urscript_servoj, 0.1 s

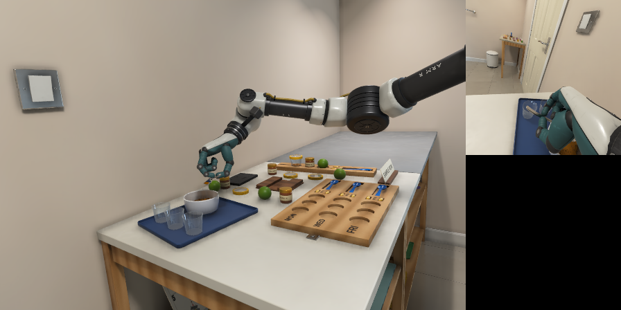R joints 28 60 63 95 -67 -28, 507 -563 115, 16 39 -91, 98 8 21, 0, tips 18 37 106, 19 54 107, 7 44 67, -10 41 59, -21 41 54. Torso joints 334. Base. Camera 609 166 316, -21 -96 -18, -97 22 -7
servoj([0.4931, 1.0534, 1.1022, 1.6525, -1.1641, -0.4841])
rq_move(255)
set_thumb([0.018, 0.037, 0.106])
set_index([0.019, 0.054, 0.107])
set_middle([0.007, 0.044, 0.067])
set_ring([-0.010, 0.041, 0.059])
set_little([-0.021, 0.041, 0.054])
set_torso([0.334])
set_base([0.000, 0.000, 0.0000])

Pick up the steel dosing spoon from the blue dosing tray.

servoj([0.4681, 1.0479, 1.1408, 1.6206, -1.0975, -0.4088])
rq_move(254)
set_thumb([0.018, 0.039, 0.105])
set_index([0.020, 0.050, 0.104])
set_middle([0.006, 0.044, 0.066])
set_ring([-0.010, 0.042, 0.060])
